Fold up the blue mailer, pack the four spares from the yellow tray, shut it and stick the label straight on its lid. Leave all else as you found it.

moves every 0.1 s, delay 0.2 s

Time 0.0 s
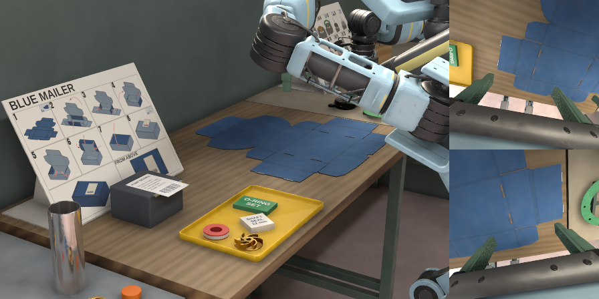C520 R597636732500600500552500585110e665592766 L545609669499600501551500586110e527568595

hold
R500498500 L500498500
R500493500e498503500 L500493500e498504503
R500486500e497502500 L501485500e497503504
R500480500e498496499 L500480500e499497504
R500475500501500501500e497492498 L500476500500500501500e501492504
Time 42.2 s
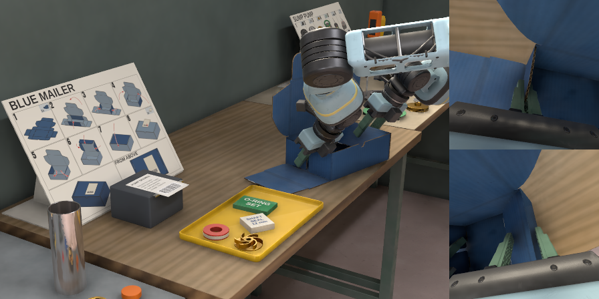C520 R593652692457584533576514564041e676625720 L546658661460580545576501565002e549571576

R501503501501500500500
hold
R500502501500500499507
R501505502506500493500 L500500501
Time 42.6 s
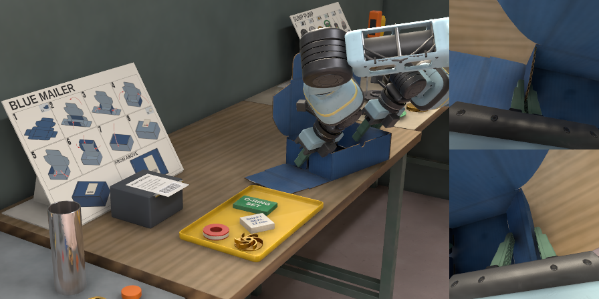C520 R593653693459583537576510564039e675625719 L547658662460580545576501565002e549572576

R502508503512500486500 L499500501
R503508502514500483500 L498500500
R504507502514500483480e472492491
R505504503509500489500e483492498
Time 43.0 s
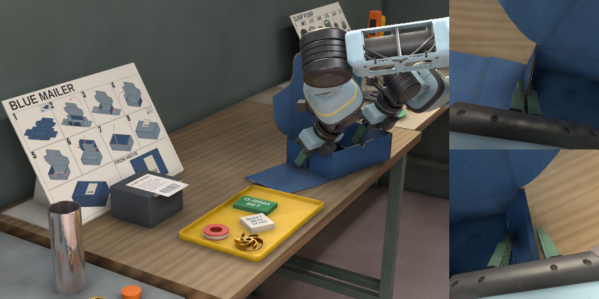C520 R594655694473583549576488564046e667624715 L547658662461580546576500565002e549572576

R505501504502499497490
R505502504498500501490
R503501503496501503490
R502500502494501506490
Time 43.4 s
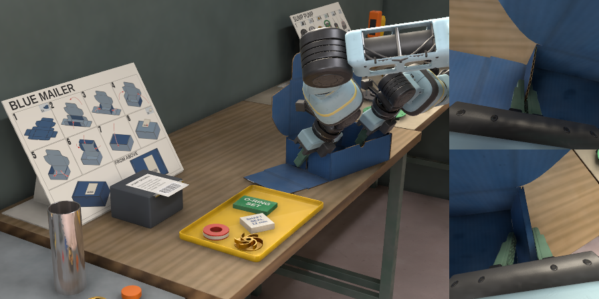C520 R595656695478582553574479563029e665622716 L546658662461580546576500565002e549571576

R501500502494500507490
R501500501493500508490
R500499500493500508492
R499499500496501505494
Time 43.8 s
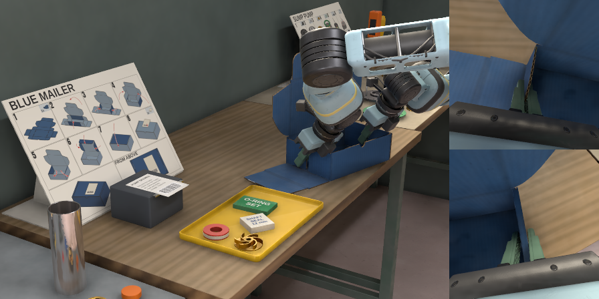C520 R596655695468584545576494565011e671623719 L546658662461580546576500565002e549571576

R500500500499500501495
R500499499500500501495
hold
hold
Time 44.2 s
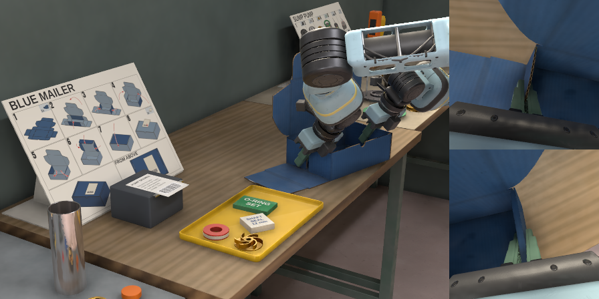C520 R596655695465584542577499564009e673624720 L546658662461580546577500564002e549571576

hold
R500508500500499499507
R501515501501499498500
R503518501502500497500
R503519502503500496507
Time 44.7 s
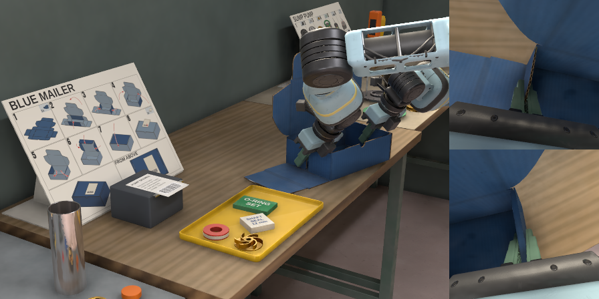C520 R596656695466584543577499564010e674624719 L546658662461580546576500565002e549571576

R503518503e500500500
R504517503503500496500
R503516504
hold
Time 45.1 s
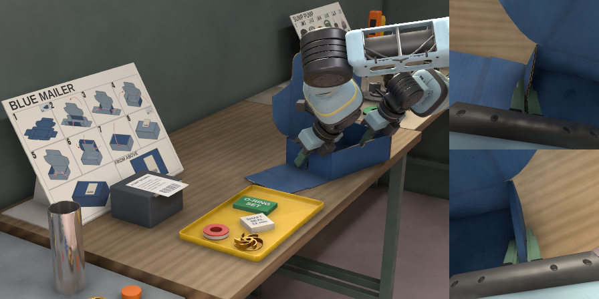C520 R596660695467584543576497564010e673624719 L546658662461580546576500565002e549571576

hold
hold
hold
R501509503501500502490
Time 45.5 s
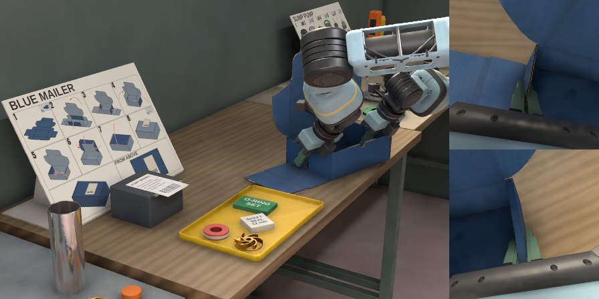C520 R596660695468585543576496565010e673624719 L546658662461580546576500565002e549571576

R499504501499501504500 L500500501501500500540
R499503501500500504500 L500500501501500500540
L500500501501500500540
L500500501501500500540
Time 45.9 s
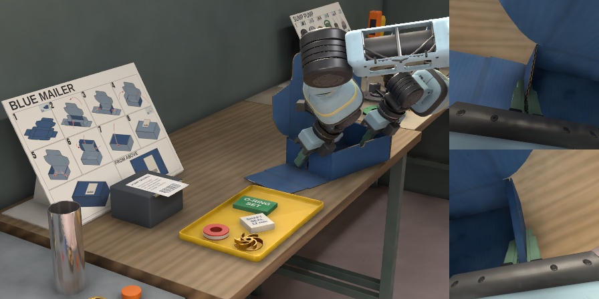C520 R596660695467585541577499564009e674625719 L546658662461580546576500565002e549571576

L500501501500500500540
L499501500500500500540
L499501500500500500540
L499501500500500500540
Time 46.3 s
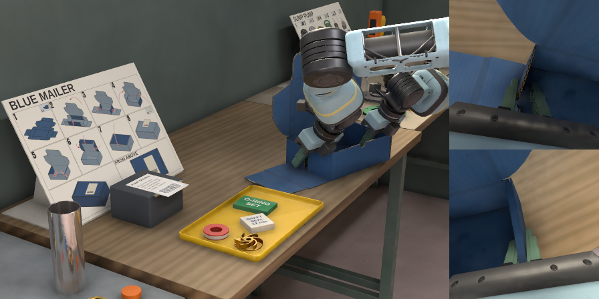C520 R596660695466585541577500564009e674624719 L546658662461580546576500565038e549571576

hold
hold
L500497498500500499500
L501479487495500495500
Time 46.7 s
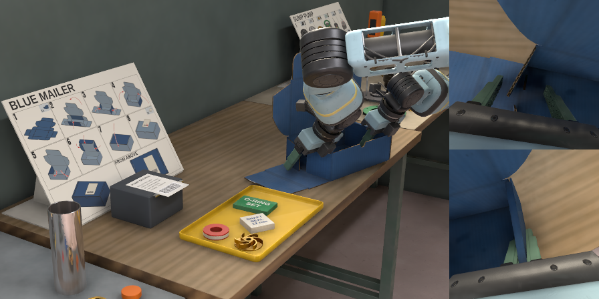C520 R596660695466585541577500564009e674624719 L546658662461580546576500565078e549571576

L501460475488502491500e495448487
L501455474484511492500e499437491
L500461479482521496500e504442497
L496476488483532502500
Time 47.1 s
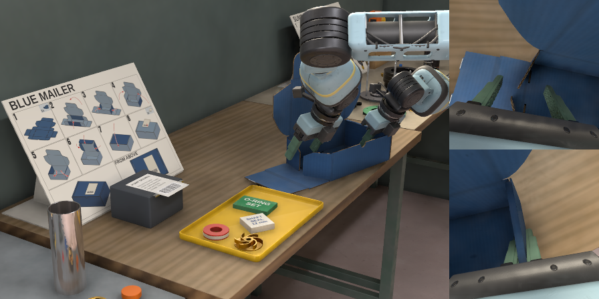C520 R596660695466585541576500565009e675625719 L547645653471589536580502559078e548554571

L494491495485540507500
R499503502 L492498497487544509500
L491499498488545510500e504486510
L490500498488545510500
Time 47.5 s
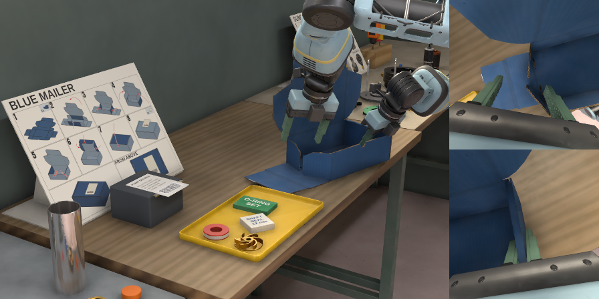C520 R596660695466585540576500565009e675625719 L545638650481594527598518506078e550541573

L490501498488544510500
L492506499489542509500e497512499
L495524500492532507500e493533496
L500539501495520505500e493545500
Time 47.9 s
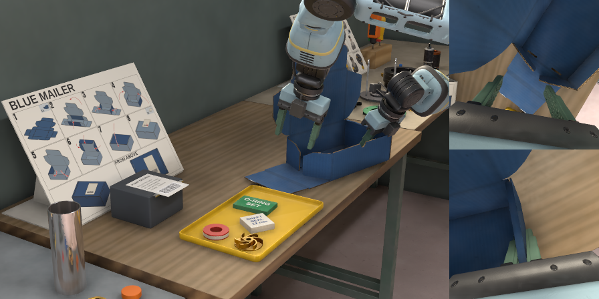C520 R596660695466585541576500565009e675625719 L541639649483596522577527442078e550540575

L510532508497511503500e496541504
L518518515498505501500e499527510
L521507519500502501500e502511517
L521504518
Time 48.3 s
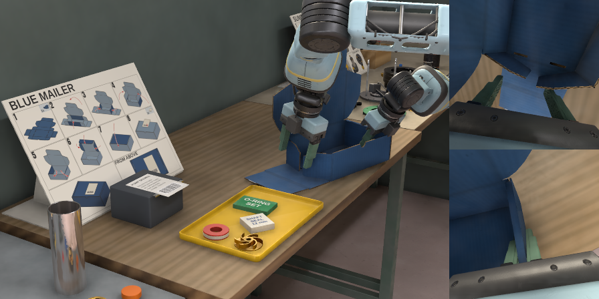C520 R596660695466585541576500565009e675624719 L544651652483597520563526426078e548556577

L513502511
L505501504500500499500
hold
hold
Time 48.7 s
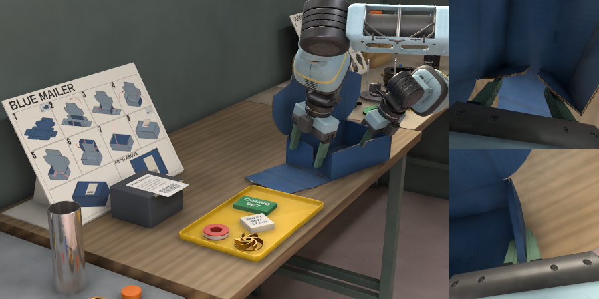C520 R596660695466585541576500564009e675624719 L550652657483596520562526426078e549558582

R500502501
R500498502502499501500 L501501500501499499500
R499486508506495496500 L505501499503495496500
R498473514510490491500 L509501497506490493500
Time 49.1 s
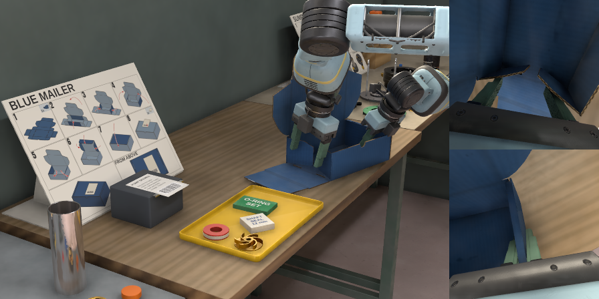C520 R596660695466584541576499565009e675624719 L550652657483596521562526427077e549558582

R496466515513488489500 L512501497508488492500
R495467514513489489500e475479511 L514502498508489492500
R494469510513490490500e474476512 L514502500508490493500
R493472507512491491500e470463518 L513503499507491494500
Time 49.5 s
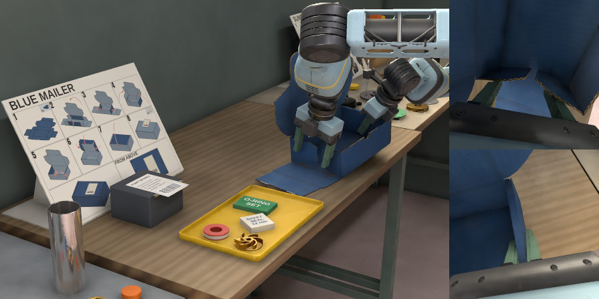C520 R595647701471582550563478574009e667617724 L555652656490595529576526440078e548561575

R493473505512491492500e464444523 L513502500507491494500
R493472505514490491500e461433521 L516503500508489494500
R494471503515489491500e463434511 L518504500510489494500
R494471500516489491500e466439501 L519504500510489494500
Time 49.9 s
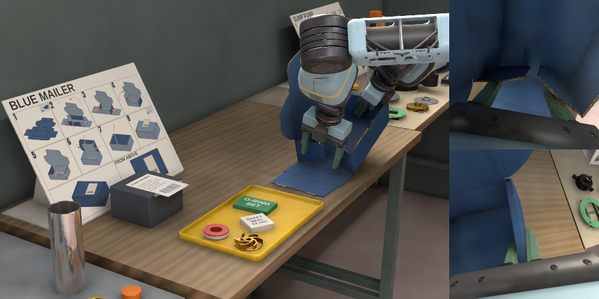C520 R591635704473575560548457577009e653596733 L561654656493592538586525455077e548566570

R494471497517489492500e468443493 L520504501510488495500
R495473494517489493500e470447487 L522505502510488495500
R496475492517489494500e473451481 L522506502511489496500
R498477489518489494500e474454476 L522505503511489496500
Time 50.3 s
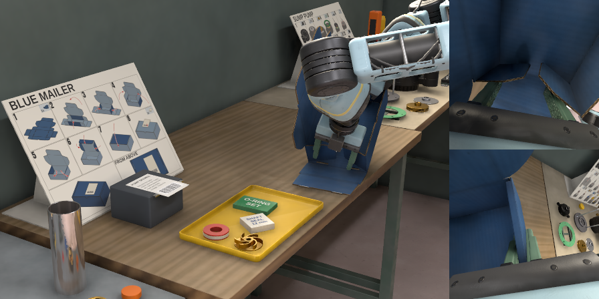C520 R589623703470564571528435571009e639571731 L569656656492586551594523475078e549576563

R499482490515491496500e480464478 L519495496511483491479
R500492495508495498500e490483488 L513475480513472479500
L504467464514463470500
L498483452514460467500e526503427
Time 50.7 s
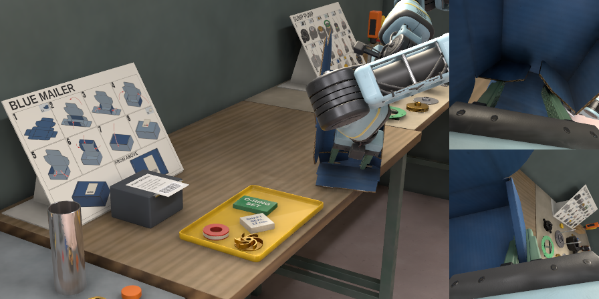C520 R588615699463552577516422561009e632556724 L577652653490577563599509506056e554588551

L494500447513460468500e533500430
R500500501 L492509446512461468500
L492512449512463470500
L494513454511467474500
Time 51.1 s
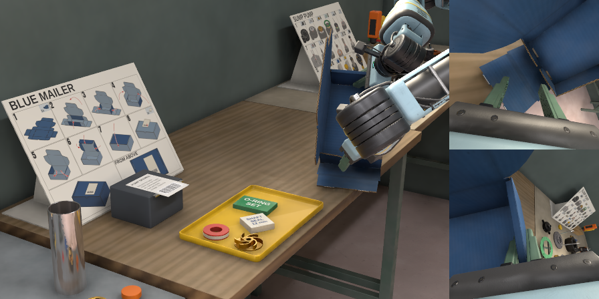C520 R588615699463552577516422560009e632556724 L575649631485569570571458556056e567588521

L496515459510471476500
L501524467508477481500
L510541479506487489500
L517549495505495495500e513533505
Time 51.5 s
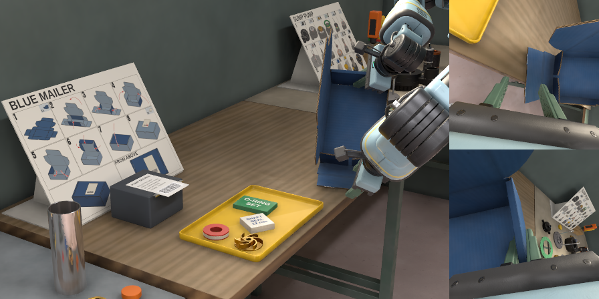C520 R588615699463552577516422560009e632556724 L574656613477565572524432569056e579584506

L517544512503498498500
L513535526502500499500
L510529533502500499500
L508514531502500500500
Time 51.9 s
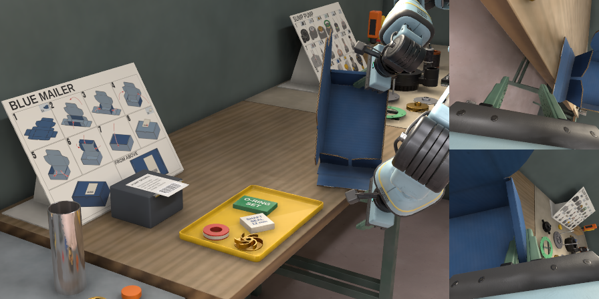C520 R588615699464552577516422560009e632556724 L580675617477562575517427566056e584600511

L506488523501500500500
L504467516e485491507
L504460514e483487505
R501505505497500501500e504497505 L503464514501500500500e488491504
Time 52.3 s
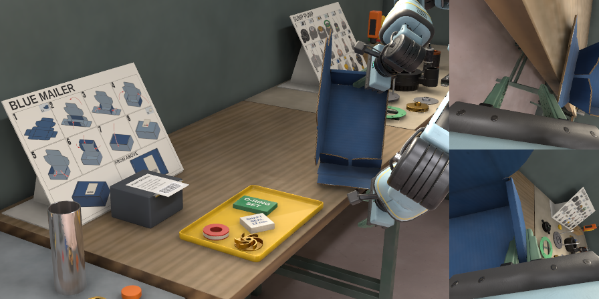C520 R588615699464552577515421560009e632556724 L583672627478561576517425564056e582606517

R504515515490500503500e515493518 L503470513504500499500e494496502
R507524524484500504500e527497531 L502475513507500498500e497498501
R508528528482500505500e536506537 L501479513507500498500e499500501
R507530527482500505500e542515537 L501482513507500498500e501502501
